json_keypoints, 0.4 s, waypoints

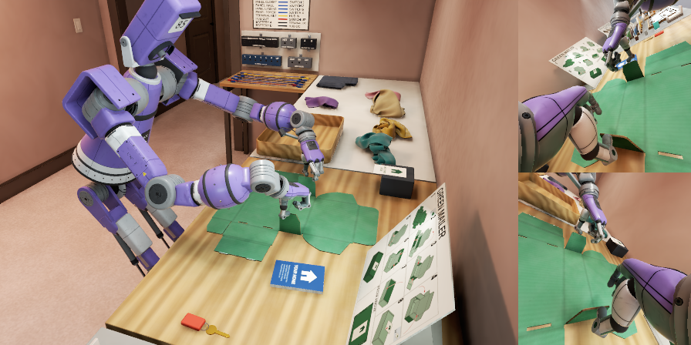R 636 -109 74, 10 14 -99, 56 81 17, 27, tips 17 19 106, 16 78 108, 6 44 74, -10 40 66. L 634 111 74, 10 -14 -98, -57 81 -17, 27, tips 17 -19 106, 16 -78 108, 6 -44 74, -10 -40 66. Base. Camera 843 -1032 701, -29 84 -46, 94 33 -1
{"right": {"points": [623.5, -125.5, 192.0, 622.8, -128.2, 69.8, 648.9, -90.3, 77.7], "thumb": [17.5, 19.2, 105.6], "index": [15.9, 78.1, 107.5], "middle": [6.1, 43.6, 74.3], "ring": [-9.9, 40.2, 66.2]}, "left": {"points": [621.8, 127.6, 192.1, 620.8, 129.6, 69.8, 647.2, 91.9, 77.9], "thumb": [17.2, -19.2, 105.6], "index": [15.8, -78.3, 107.5], "middle": [6.1, -43.5, 74.2], "ring": [-10.1, -40.2, 66.1]}, "base": [0.0, 0.0, 0.000]}

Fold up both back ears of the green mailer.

{"right": {"points": [624.6, -109.2, 173.6, 622.9, -112.0, 51.1, 652.7, -73.4, 59.8], "thumb": [18.0, 14.8, 106.6], "index": [15.8, 78.2, 107.6], "middle": [6.1, 43.8, 74.9], "ring": [-10.1, 40.2, 66.8]}, "left": {"points": [623.2, 77.2, 173.4, 620.4, 79.7, 50.8, 651.6, 40.8, 59.7], "thumb": [17.5, -14.1, 106.8], "index": [15.8, -78.1, 106.8], "middle": [6.1, -43.7, 74.9], "ring": [-10.1, -40.4, 66.8]}}
